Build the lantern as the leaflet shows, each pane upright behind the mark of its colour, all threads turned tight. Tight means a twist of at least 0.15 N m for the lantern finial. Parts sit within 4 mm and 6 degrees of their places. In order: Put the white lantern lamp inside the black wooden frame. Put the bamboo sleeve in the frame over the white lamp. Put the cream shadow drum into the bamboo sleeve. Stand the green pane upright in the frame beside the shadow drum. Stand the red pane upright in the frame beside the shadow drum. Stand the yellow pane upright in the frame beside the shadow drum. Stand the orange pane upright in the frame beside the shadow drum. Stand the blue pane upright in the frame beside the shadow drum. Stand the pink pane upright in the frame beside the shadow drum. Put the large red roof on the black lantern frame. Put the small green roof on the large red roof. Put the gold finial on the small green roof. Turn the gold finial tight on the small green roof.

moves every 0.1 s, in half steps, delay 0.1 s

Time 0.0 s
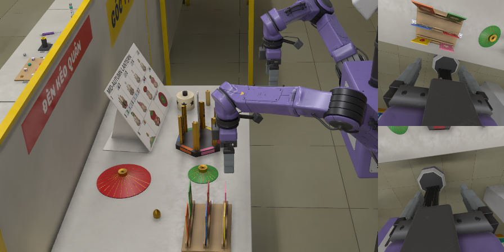C533 R561736694500600500502500600094e613698758 L516749592500600500502500600094e586679547

hold
R500494500 L500494500
R500482500e500482500 L500482500e500482500
R500464500e500464500 L500464500e500464500
R500446500e500446500 L500446500e500448500
R501432498e501438498 L501434498e502440501
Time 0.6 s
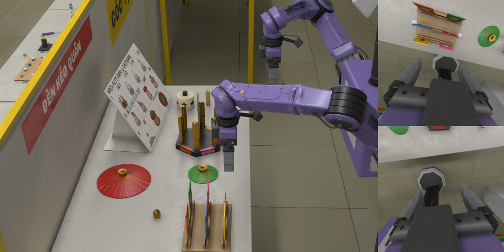C533 R561733694500600500502500600094e613693758 L516745592500600500502500600094e586675547

R501434498e501438498 L501434498e502440501
R500438500e501440498 L500438500e502442501
R500444500e500444500 L500444500e500444500
R500450500e499448502 L500450500e498446499
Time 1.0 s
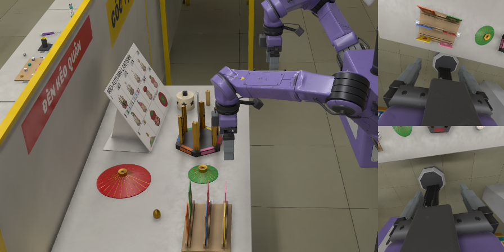C533 R561722694500600500502500600094e613683758 L516735592500600500502500600094e587665548

R500462500e498456503 L500462500e497452498
hold
hold
hold
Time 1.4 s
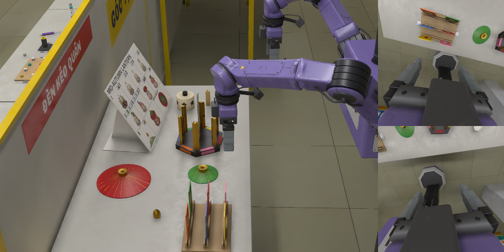C533 R561716694500600500502500600094e613678758 L516729592500600500502500600094e586659547

hold
hold
hold
R492514514500502503500
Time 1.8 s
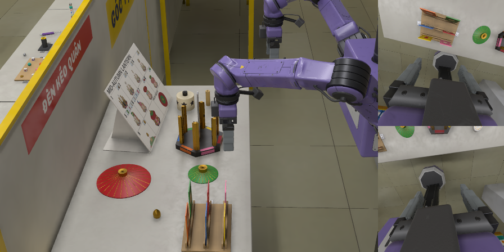C533 R561716694500600500502500600094e613678758 L516729592500600500502500600094e586659547

R480534530501506506495
R462562554500512510500
R447584573501520516494
R434602591502526521500
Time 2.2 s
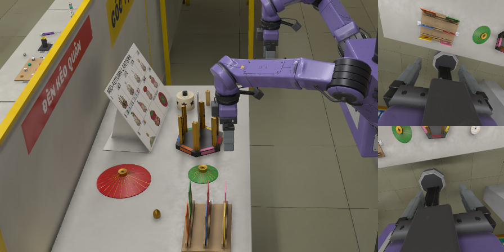C533 R557722699496600500506500600083e613682760 L516729592500600500502500600094e586659547

R427614600505532526493
R423618605507538530500
R424620608509542534492
R423620609511544536500
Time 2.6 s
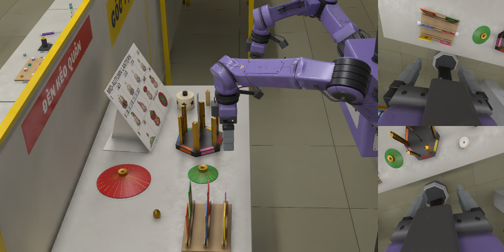C533 R544743717481598505527500596068e619699767 L516729592500600500502500600094e586659547

R424620611515544536500
R426620612516544535500
R426620612518542533500
R428620609519540532500 L500500500
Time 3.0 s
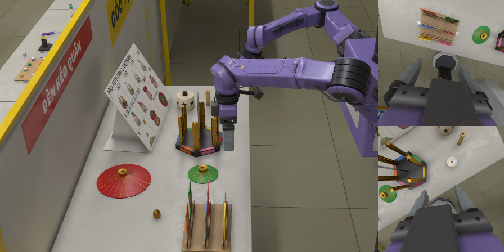C533 R532763735466592519550500587068e622706768 L516729592500600500502500600094e586659547

R431620605520536527500e456498492
R438616596518532523500e442494487
R447610583516526519500e433498482
R459596564512520514500
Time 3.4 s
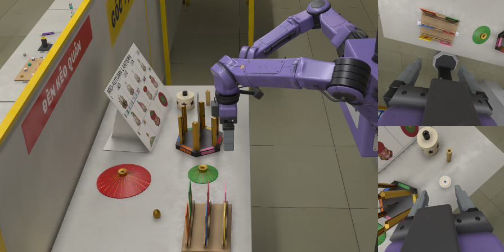C533 R521782751460584536566500575068e613705766 L516729592500600500502500600094e586659547

R468582549509514512500
R478562529
R488546516
R495526506
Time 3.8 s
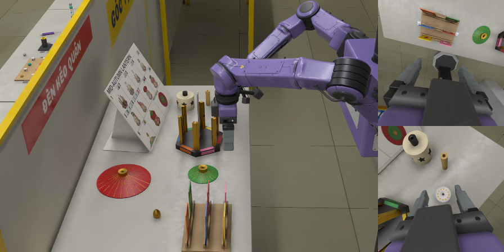C533 R517794758458581541570500571068e605705764 L516729592500600500502500600094e586659547

hold
hold
hold
R500520500
R500540500
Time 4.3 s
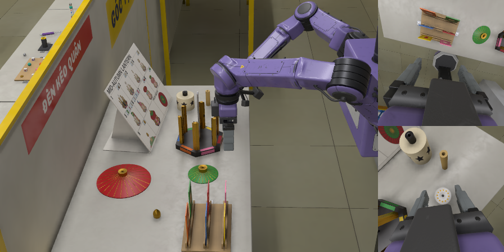C533 R517795758458581541570500571068e605706763 L516729592500600500502500600094e586659547

R503552500
R501546498
R501530498
hold
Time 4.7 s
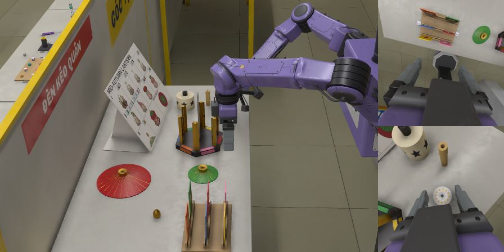C533 R517803758458581541570500571068e601707762 L516729592500600500502500600094e586659547

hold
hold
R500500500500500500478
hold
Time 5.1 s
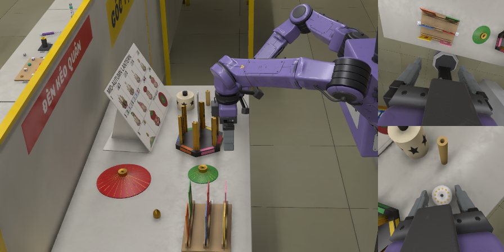C533 R517804758458581541570500571068e600707761 L516729592500600500502500600094e586659547

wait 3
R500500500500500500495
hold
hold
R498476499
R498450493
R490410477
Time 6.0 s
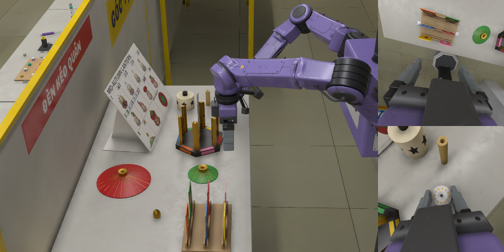C533 R517803758458581541570500571050e601706762 L516729592500600500502500600094e586659547

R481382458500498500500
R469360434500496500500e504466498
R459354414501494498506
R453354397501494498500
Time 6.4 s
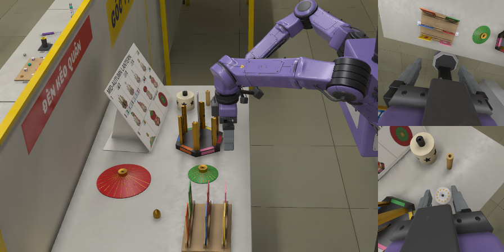C533 R513784751457581541569501572045e604701762 L516729592500600500502500600094e586659547

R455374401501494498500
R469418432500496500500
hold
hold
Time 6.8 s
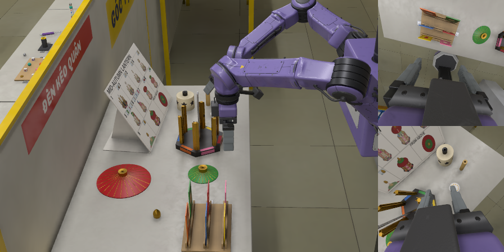C533 R507765737456581540567500574047e598694758 L516729592500600500502500600094e586659547

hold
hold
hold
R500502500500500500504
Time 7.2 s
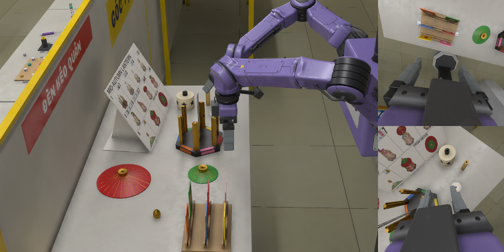C533 R507765737456581539567500574047e598694758 L516729592500600500502500600094e586659547

R504516511
R510536527500502500516
R516564549500504500500
R518588566500504500504
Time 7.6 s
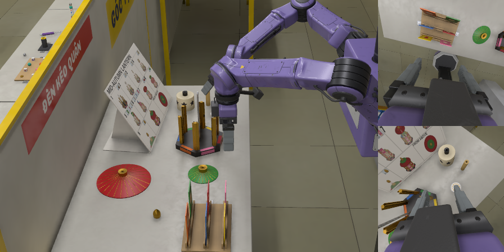C533 R508768739457581540567500574064e599695759 L516729592500600500502500600094e586659547

R520602570500506500500
R519606564
R517596550500504500500
R512584534e494528501
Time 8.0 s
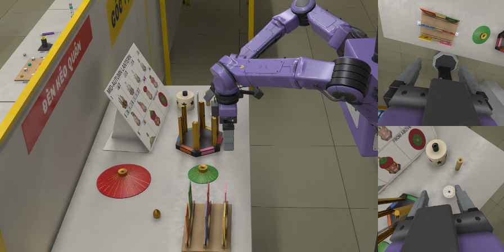C533 R510784749458581541570500572068e600701760 L516729592500600500502500600094e586659547

R507564520500502500500e491524498
R504546508
R502526504
hold
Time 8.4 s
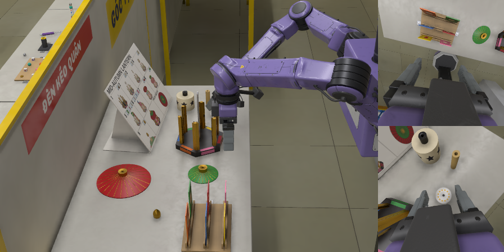C533 R511794753458581541570500571068e598704760 L516729592500600500502500600094e586659547

hold
hold
R501520498
R503540500
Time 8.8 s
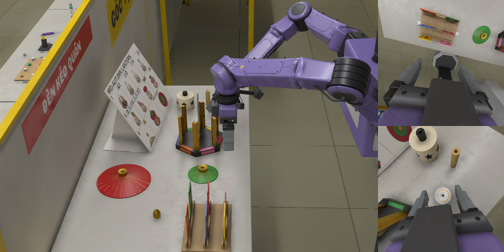C533 R512796753458581541570500571068e598704760 L516729592500600500502500600094e586659547

R503550500
R500544500
R500530500
hold
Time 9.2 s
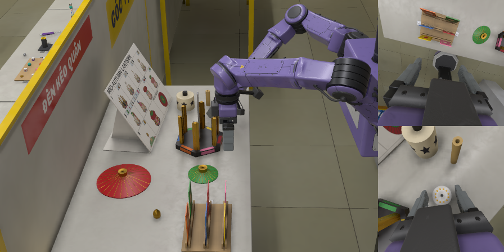C533 R512803753458581541570500571068e594706758 L516729592500600500502500600094e586659547

hold
hold
R500498500500500500478
hold
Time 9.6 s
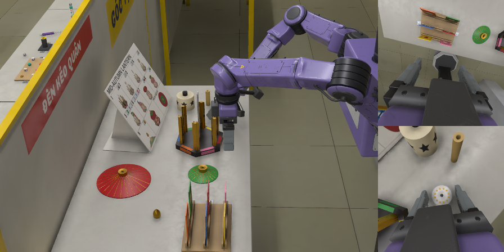C533 R512804753458581541570500571051e594707758 L516729592500600500502500600094e586659547

hold
hold
R501500498500500500494
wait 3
R500476500
R500450497
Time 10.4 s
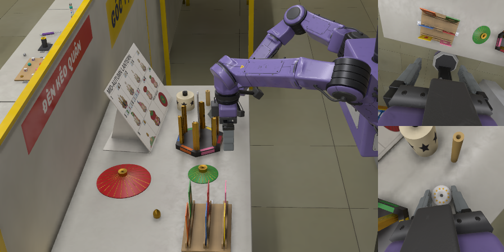C533 R512804753458581541570500571051e594706758 L516729592500600500502500600094e586659547

R494410488
R489380474502498501500
R482356454e524460508
R475348436500496500500e511454498
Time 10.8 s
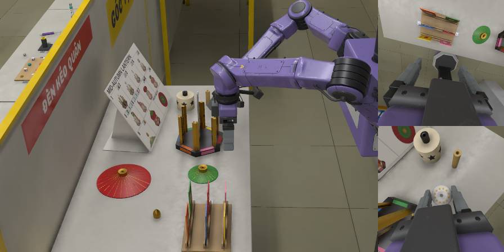C533 R510787750457581541570500572051e599701760 L516729592500600500502500600094e586659547

R467348418500494500500e488450483
R459354402e468442469
R453360387501492498500
R451370378501492498500
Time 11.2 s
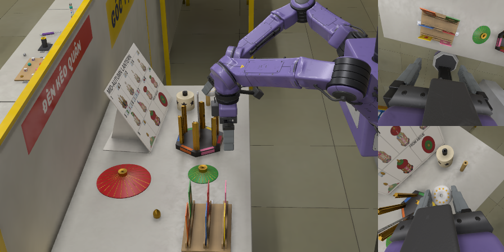C533 R505763735456581540568500574051e596692756 L516729592500600500502500600094e586659547

R451380376
R455396381500494500500e444440425
R458418393e449456429
R463442407e455470436
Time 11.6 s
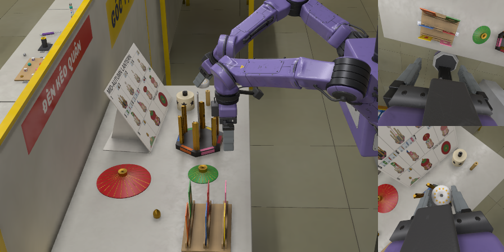C533 R497745716455581539565499576051e586682744 L516729592500600500502500600094e586659547

R473480432
R482510457
R491526478
R496528492
